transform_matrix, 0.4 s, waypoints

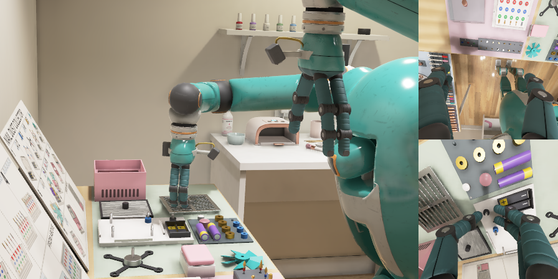R 478 -175 67, 1 -1 -100, 33 94 -1, 20, tips 0 -19 145, 12 17 146, -12 18 146. L 383 302 319, 0 0 -100, 0 -100 0, 126, tips 0 75 145, 12 -74 147, -12 -74 147. Base. Camera 746 1070 481, -25 -95 -21, -97 25 4
right matrix: -0.942 0.334 0.010 0.478 0.334 0.943 -0.012 -0.175 -0.013 -0.008 -1.000 0.067; gripper: 0.020; thumb: 0.000 -0.019 0.145; index: 0.012 0.017 0.146; middle: -0.012 0.018 0.146
left matrix: 1.000 0.000 -0.001 0.383 0.000 -1.000 -0.005 0.302 -0.001 0.005 -1.000 0.319; gripper: 0.126; thumb: 0.000 0.075 0.145; index: 0.012 -0.074 0.147; middle: -0.012 -0.074 0.147
base: 0.000 0.000 0.000

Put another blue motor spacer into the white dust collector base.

right matrix: -1.000 -0.001 0.008 0.349 -0.001 1.000 -0.008 -0.155 -0.008 -0.008 -1.000 0.036; thumb: 0.000 -0.019 0.146
left matrix: 1.000 0.000 0.000 0.383 0.000 -1.000 -0.004 0.302 0.000 0.004 -1.000 0.319
